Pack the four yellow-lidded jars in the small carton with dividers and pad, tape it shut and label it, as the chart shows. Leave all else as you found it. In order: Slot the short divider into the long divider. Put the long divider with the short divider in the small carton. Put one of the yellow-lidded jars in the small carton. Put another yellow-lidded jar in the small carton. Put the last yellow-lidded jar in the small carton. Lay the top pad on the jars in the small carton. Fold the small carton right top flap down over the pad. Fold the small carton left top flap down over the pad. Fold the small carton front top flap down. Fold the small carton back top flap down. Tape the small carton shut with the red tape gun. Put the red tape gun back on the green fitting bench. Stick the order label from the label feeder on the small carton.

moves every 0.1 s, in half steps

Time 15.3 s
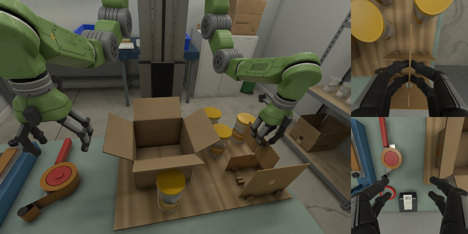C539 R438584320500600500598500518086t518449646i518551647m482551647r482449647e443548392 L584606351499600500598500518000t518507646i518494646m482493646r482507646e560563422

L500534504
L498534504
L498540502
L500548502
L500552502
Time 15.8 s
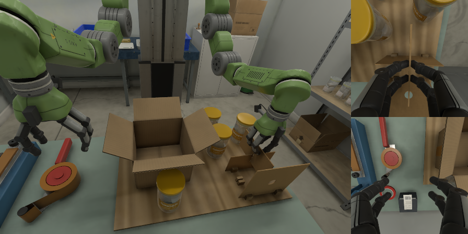C539 R438584320500600500598500518086t518449646i518551647m482551647r482449647e443548392 L585617351500600500598500518000t518507646i518494646m482493646r482507646e559566423

L500552504
L500542504
L500530502
L500514502
L498504504
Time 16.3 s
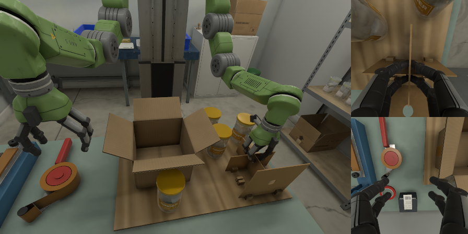C539 R438584320500600500598500518086t518449646i518551647m482551647r482449647e443548392 L585628351499600500598501518000t518507646i518494646m482493646r482507646e559568424

hold
L500498502
hold
hold
hold
Lt500493497i500511495m500511495r500489495
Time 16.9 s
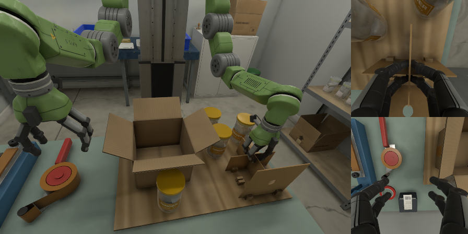C539 R438584320500600500598500518086t518449646i518551647m482551647r482449647e443548392 L585628351500600500598500518000t518507646i518493646m482493646r482507646e559568424

Lt500499500i500501500m500501500r500499500
Lt500501500i500499500m500499500r500501500
Lt500502500i500499500m500499500r500501500
Lt500502499i500499499m500498499r500502499
Lt500502499i500498499m500498499r500502499
Lt500505500i500494500m500494500r500506500
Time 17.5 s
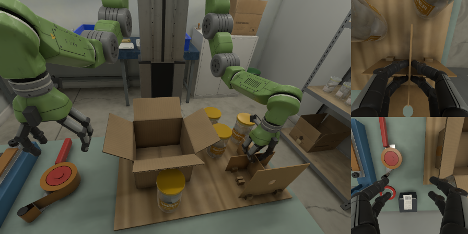C539 R438584320500600500598500518086t518449646i518551647m482551647r482449647e443548392 L585628351500600500598500518003t518510646i518491646m482490646r482510646e559568424

hold
hold
hold
L500486502
L500460502
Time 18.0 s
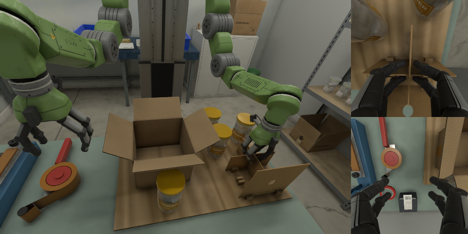C539 R438584320500600500598500518086t518449646i518551647m482551647r482449647e443548392 L585627351500600500598500518013t518515646i518485647m482485647r482515647e559568424

L500452502500508500500
L500464502500526500500
L500482502502544500500
L500492502502560500500
L500496500500574500500
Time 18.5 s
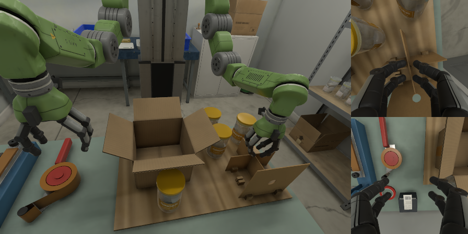C539 R438584320500600500598500518086t518449646i518551647m482551647r482449647e443548392 L585619351500600500599500488013t518515646i518485647m482485647r482515647e559566423

L500500502500584500500
L500498502500590500500
L498498502500590500500
L498498502500586500500
L500498504500578500500
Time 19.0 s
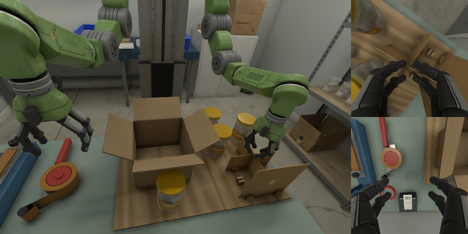C539 R438584320500600500598500518086t518449646i518551647m482551647r482449647e443548392 L585619351500600501559501419013t518515646i518485647m482485647r482515647e559565423

L500498502498566500500
L500500502498552500500
L500508502500538500500
L500526502500520500500
L500538502500508500500
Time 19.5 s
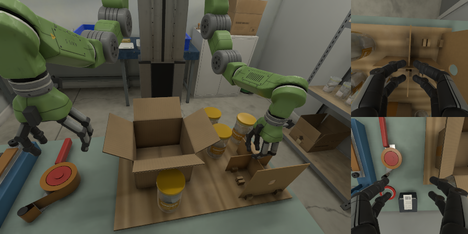C539 R438584320500600500598500518086t518449646i518551647m482551647r482449647e443548392 L585621351500600500519500402013t518515646i518485647m482485647r482515647e559564424

L500538504
L500524502
L500510502
hold
hold
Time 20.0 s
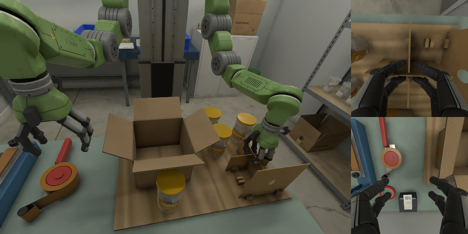C539 R438584320500600500598500518086t518449646i518551647m482551647r482449647e443548392 L585628351500600500518500402013t518515646i518485647m482485647r482515647e559566424

Lt500498500i500503500m500503500r500497500
L498498502498500498500t500496500i500505500m500505500r500495500
Lt500496500i500505500m500505500
Lt500496500i500505500m500505500r500495500
L500498502t500496500i500505500m500505500r500495500
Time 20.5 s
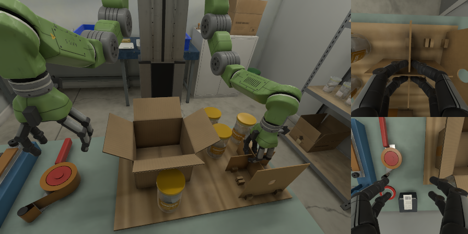C539 R438584320500600500598500518086t518449646i518551647m482551647r482449647e443548392 L585627351501600500518499402004t518510646i518490647m482490647r482510647e559566425

L500494502t500496500i500505500m500505500r500495500
L500470502t500499500i500501500m500503500r500499500
L500442504t500494497i500511495m500510495r500490495
L500416504t500487493i500520489m500519489r500480489
L500400502t500483491i500526485m500525485r500474485
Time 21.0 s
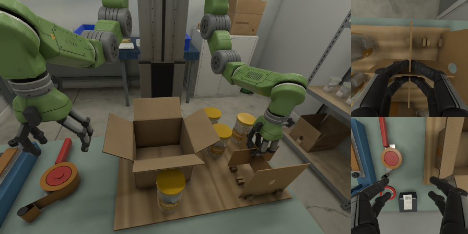C539 R438584320500600500598500518086t518449646i518551647m482551647r482449647e443548392 L585616351501600499518499402000t518508646i518493646m482493646r482507646e559564425

L500392502
L498392502i500524486
L498392502r500476486
L498390502
L492392503
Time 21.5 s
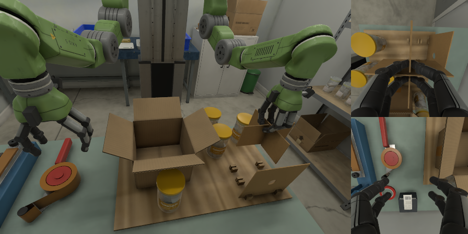C539 R438584320500600500598500518086t518449646i518551647m482551647r482449647e443548392 L584587351501600499518499402000t518507646i518494646m482494646r482507646e560551421

L478398503
L448420504
L418448505
L400474506
Re500502496 L394492504e459476515
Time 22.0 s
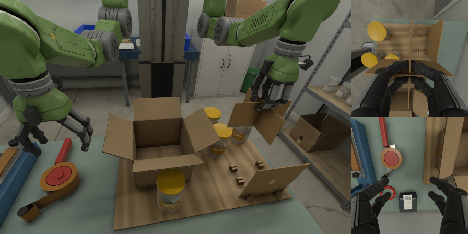C539 R438584320500600500598500518086t518449646i518551647m482551647r482449647e444548392 L568569352501600499518499402000t518507646i518494646m482494646r482507646e553535423

L394500504e461490509
L394500504e462502500
L394502506e463506496
L394498504e463502496
L394498504e463500492
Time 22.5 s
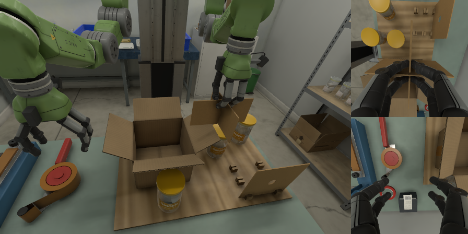C539 R438584320500600500598500518086t518449646i518551647m482551647r482449647e443548392 L539570352501600500518499402000t518507646i518494646m482494646r482507646e542534425

L394498506e463498490
L394500506e460496488
L394500506e460490486
L396504506e460488486
Re500500498 L402514505e461488490
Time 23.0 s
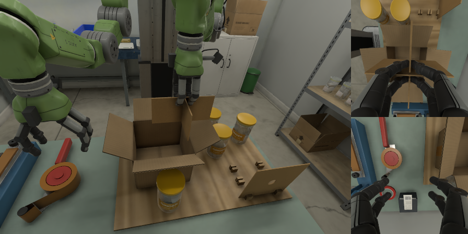C539 R438584320500600500598500518086t518449646i518551647m482551647r482449647e444548392 L509570353502600500518500402000t518507646i518494646m482494646r482507646e531532422

L422538503e469510494
L446560504e479530494
L474558503
L494542503
L504522504
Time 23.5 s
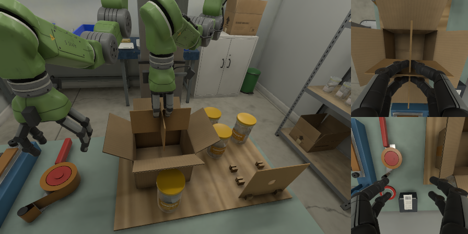C539 R437584320500600500598500518086t518449646i518551647m482551647r482449647e444549392 L496583353501600500518500402000t518507646i518494646m482494646r482507646e526537422

L504508504
L502498502
hold
hold
hold
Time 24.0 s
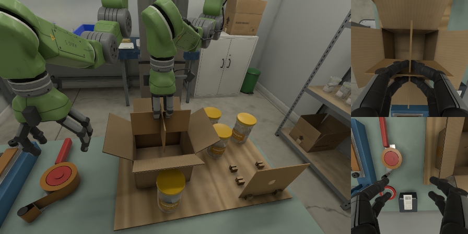C539 R437584320500600500598500518086t518449646i518551647m482551647r482449647e443549392 L496584353501600500518499402000t518507646i518494646m482494646r482507646e526538422

hold
L504500502
hold
hold
hold
L502514504
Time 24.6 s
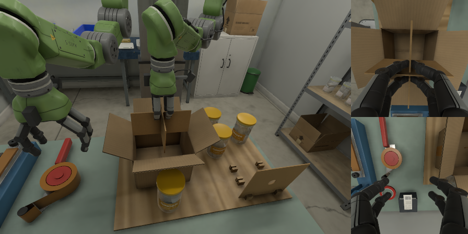C539 R438584320500600500598500518086t518449646i518551647m482551647r482449647e443549392 L496584352501600500518499402000t518507646i518494646m482494646r482507646e526538422

L502530504502500502500
L502538504
L502540502
L502548504
L502556504
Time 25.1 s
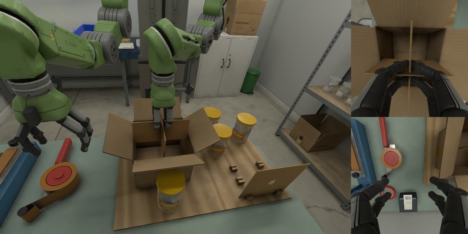C539 R438584320500600500598500518086t518449646i518551647m482551647r482449647e443549392 L496595353500600501518501402000t518507646i518494646m482494646r482507646e527544422

L502564504
L502570502
L500572502
L500570502
L502568504
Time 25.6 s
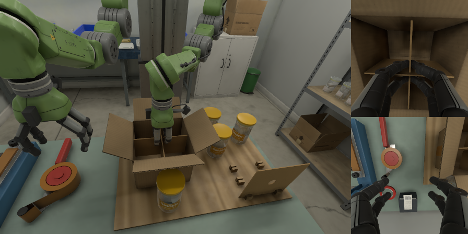C539 R438584320500600500598500518086t518449646i518551647m482551647r482449647e443549392 L496614353500600501518501402000t518507646i518494646m482494646r482507646e527553423

L502560504
L500546504
L501534506
L498518520
L496504535
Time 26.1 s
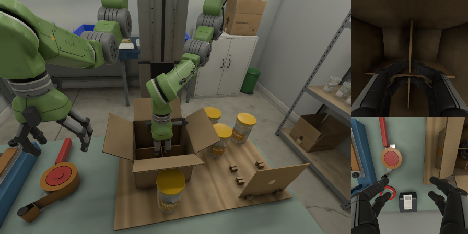C539 R438584320500600500598500518086t518449646i518551647m482551647r482449647e443549392 L496626354500600501518501402000t518507646i518494646m482494646r482507646e527557425

L495500543
L495500545
L495500543
L494500539
L497500529
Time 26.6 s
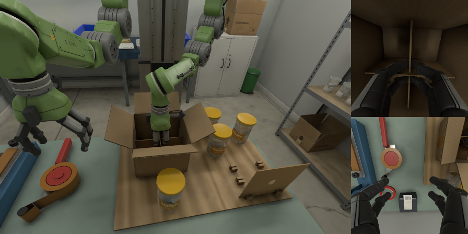C539 R438584320500600500598500518086t518449646i518551647m482551647r482449647e443549392 L494626365500600500518500402000t518507646i518494646m482494646r482507646e529561434

L498498516t500487493i500518490m500518490r500482491
L501498508t500496498i500507497m500506497r500494497
Lt500501500i500499500m500499500r500501500
Lt500501500i500499500m500499500r500501500
Lt500502500i500499500m500499500r500501500
Lt500502500i500498500m500498500r500502500
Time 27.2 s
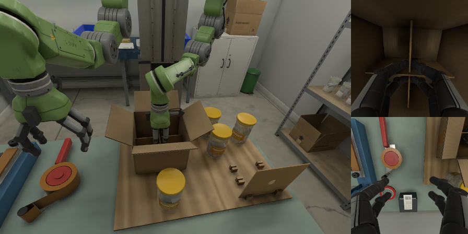C539 R438584320500600500598500518086t518449646i518551647m482551647r482449647e443549392 L494626367500600501518501402002t518510646i518492647m482491647r482509646e530561435

Lt500504500i500496500m500497500r500504500
L500500502t500502500
Lt500502500i500496500m500497500
Lm500497500
Lr500501500
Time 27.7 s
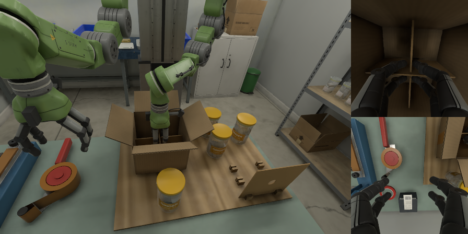C539 R438584320500600500598500518086t518449646i518551647m482551647r482449647e443549392 L494626367500600501518501402010t518513646i518487647m482487647r482513646e530561435

hold
Lt500501500r500501500
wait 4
R502496504
hold
hold
hold
L502470502t500506500i500494500m500494500r500506500
R506498503 L502440502t500512500i500488500m500488500r500512500
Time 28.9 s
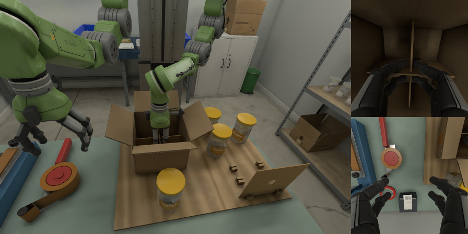C539 R438584320500600500598500518086t518449646i518551647m482551647r482449647e444549392 L494624367500600501518501402014t518515646i518485647m482485647r482515646e530561435

R530496501e512488501 L502416502t500516500i500484500m500484500r500516500e500488496
R560496499 L502402502t500517500i500482500m500482500r500518500
R586498498 L502394500t500517500i500481500m500482500r500518500
R602500496 L506394499502498500500t500517500i500481500m500481500r500519500
R608498494 L520400498502492500500t500515500i500484500m500484500r500516500
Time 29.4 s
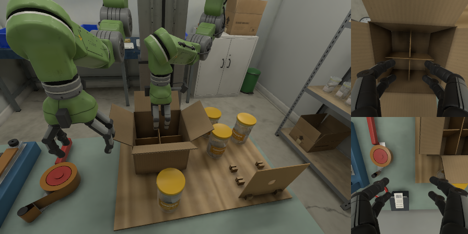C539 R455584319500600500598500518086t518449646i518551647m482551647r482449647e451547392 L494598367500600500519500402067t518542646i518459647m482459647r482541647e529553434

R610498493 L538410496500482498500
R610498495e527502491 L566442492500466498500t500504500e523448503
R610498497 L593474489502452500500
R610496497 L605494488502446500500
R608500496 L607500488500446500500
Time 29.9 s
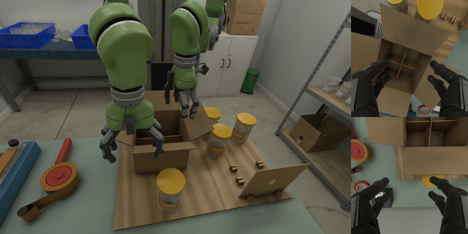C539 R485584317499600500598501518086t518449646i518551647m482551647r482449647e465546387 L513585364500600501551501414085t518551646i518449647m482450647r482551647e536544434

R604508494498498498500 L607500488500446498500
R596524495 L605500488500446498500
R566552498 L603500488500446498500
R532574500 L603498486500446498500e531496488
R508568503e502522502 L603498486500446498500e530490484
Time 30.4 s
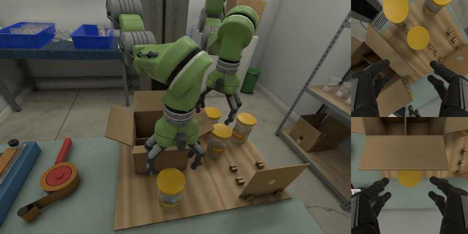C539 R506595315499600500598501518086t518449646i518551647m482551647r482449647e475546385 L542585360499600500587501450085t518551646i518449647m482449647r482551647e544545434

R498548502 L603498488500446498500
R496524502 L601498488500446500500
L601500488500448500500
L597498487500450498500
L589498490500454498500
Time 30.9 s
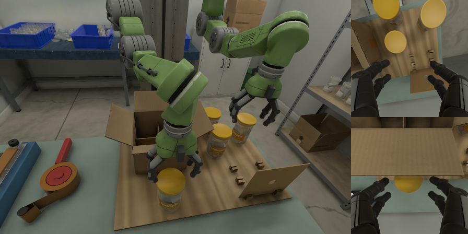C539 R506602315500600499598500518086t518449646i518551647m482551647r482449647e475548386 L571585356499600500600501499085t518551646i518449647m482449647r482551647e554545428

L568498492500464498500
R496498502 L544498497500476498500
Re502476496 L520498500
L502498502498498498500
hold
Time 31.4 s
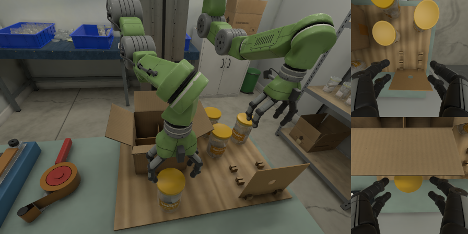C539 R506602315500600499598500518086t518449646i518551647m482551647r482449647e475548386 L582585355499600500598501518085t518551646i518449647m482449647r482551647e558545425

hold
L498498502
hold
hold
R496498500 L496498502
L494498503
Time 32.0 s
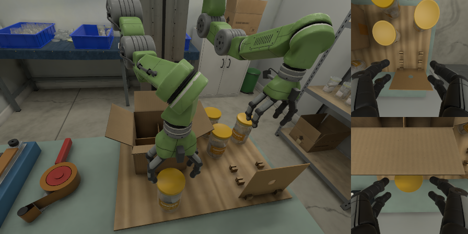C539 R506602315500600499598500518086t518449646i518551647m482551647r482449647e475548386 L581585355500600500598501518085t518551646i518449647m482449647r482551647e558545425

R496498502
hold
hold
R498516502500502500500
R498534502
R498542502502502500500
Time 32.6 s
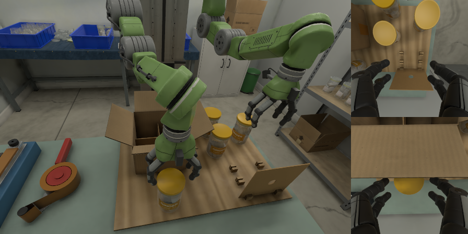C539 R506606315500600500598500518086t518449646i518551647m482551647r482449647e475548386 L581585355500600500598501518085t518551646i518449647m482449647r482551647e558545425

R498538502500504500500
R498530502
R498522504
R498510504500500498500
hold
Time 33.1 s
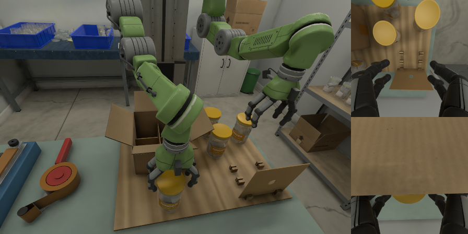C539 R506613315500600500599500516086t518449646i518551647m482551647r482449647e475549386 L581585355500600500598501518085t518551646i518449647m482449647r482551647e558545425

hold
Rt500505500i500498500m500498500r500502500
Rt500507500i500492500m500492500r500508500
Rt500507500i500488500m500488500r500512500
Rt500498500i500499500m500499500r500501500
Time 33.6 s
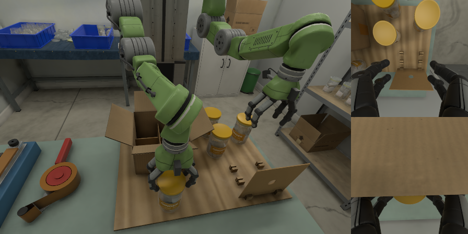C539 R506613315500600500599500516073t518455646i518544647m482544647r482455647e474549386 L581585355500600500598501518085t518551646i518449647m482449647r482551647e558545425

Rt500504500i500493500m500493500r500508500
Rt500514499i500481498m500480498r500520498
Rt500522497i500469494m500469494r500532494
hold
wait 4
R498494502
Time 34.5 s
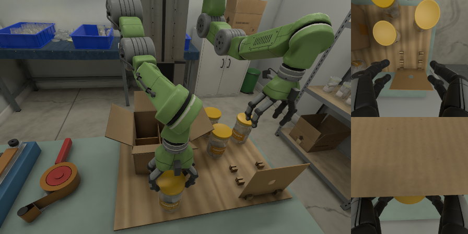C539 R506613315500600500599500516069t519457646i518542647m482542647r482457647e474549386 L581585355500600500598501518085t518551646i518449647m482449647r482551647e558545425

R498478496
R497460492
R495444489
R495432489
R495416495
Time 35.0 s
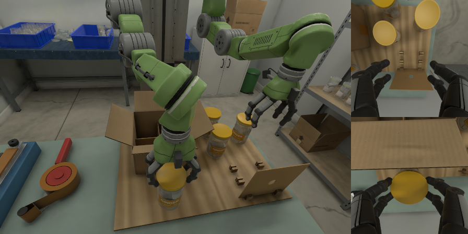C539 R505600312500600500599500516069t519457646i518542647m482542647r482457647e475545384 L581585355500600500598501518085t518551646i518449647m482449647r482551647e558545425

R498404500
R498400502
R496398502
R496398502
R498398502
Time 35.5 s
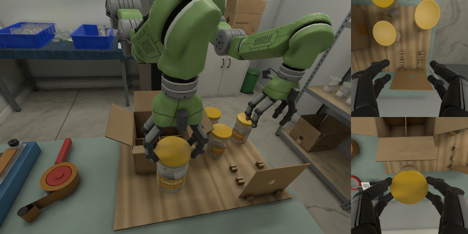C539 R505574312501600500599499516069t519457646i518542647m482542647r482457647e476536381 L581585355499600500598501518085t518551646i518449647m482449647r482551647e558545425

R496398504
R491402511
R471422531
R451444550
R439472561
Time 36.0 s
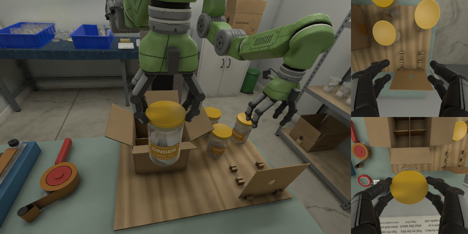C539 R498553319501600499599499516069t519457646i518542647m482542647r482457647e473520385 L581585355499600500598501518085t518551646i518449647m482449647r482551647e558545425

R437490564
R449500550
R468502534e481486530 Le502502496
R484502516
hold
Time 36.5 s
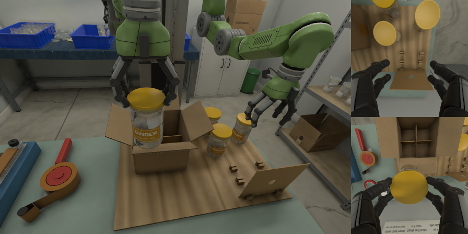C539 R489553328501600500599499516069t519457646i518542647m482542647r482457647e465517397 L581585355500600500598501518085t518551646i518449647m482449647r482551647e558545425

hold
hold
hold
hold
R497498506
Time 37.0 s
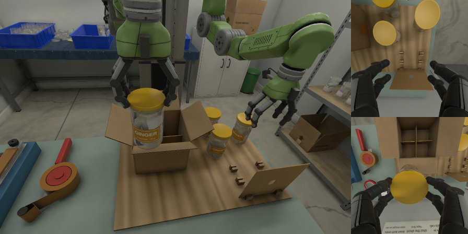C539 R489553328500600500599500516069t519457646i518542647m482542647r482457647e465517397 L581585355500600500598501518085t518551646i518449647m482449647r482551647e558545425

hold
R498500504
hold
hold
hold
B497500500
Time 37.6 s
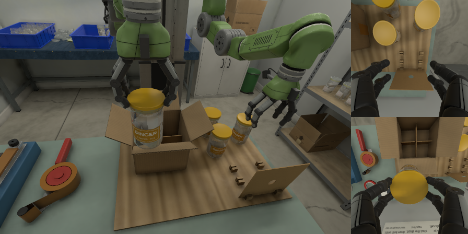C539 R489553328500600500599500516069t519457646i518542647m482542647r482457647e465517397 L581585355500600500598501518085t518551646i518449647m482449647r482551647e558545425

B485500500
B469500500
B456499500
B452499500
B456499500
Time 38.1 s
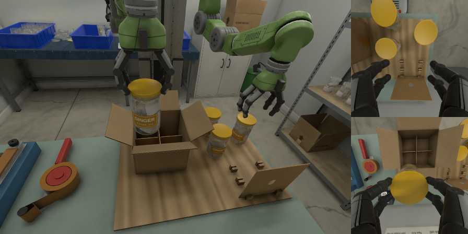C539 R485553345500600500599500516069t519457646i518542647m482542647r482457647e461517415 L578585371499600500598501518085t518551646i518449647m482449647r482551647e554545443

B468500500
B485500500
hold
hold
hold
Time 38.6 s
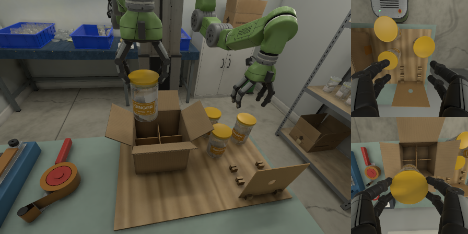C539 R484553353500600501599500516069t519457646i518542647m482542647r482457647e460517421 L576585379500600500598500518085t518551646i518449647m482449647r482551647e553545449

hold
hold
hold
hold
L501502494
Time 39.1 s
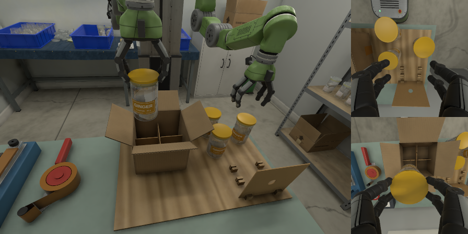C539 R483552355500600500599500516069t519457646i518542647m482542647r482457647e460517422 L576584381500600499598500518085t518551646i518449647m482449647r482551647e553545450

hold
R500504496 L502502498
R498518502 L518498516
R499538506 L538498534500502500500
R500556504e501546494 L552514546
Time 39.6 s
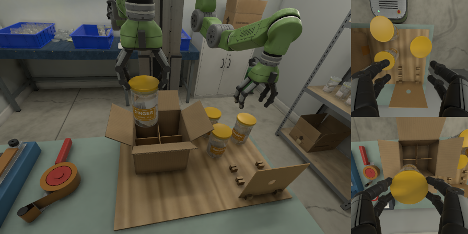C539 R484558353500600500599500516069t519457646i518542647m482542647r482457647e460521422 L581586382499600500599501517085t518551646i518449647m482449647r482551647e555545452

R502564498e502544496 L556536548500502498500e513518523
R503556494e502528498 L538560536e505524524
R501538494e500506498 L514570520e498536518
R500520498 L499562512
R496504502 L495540509
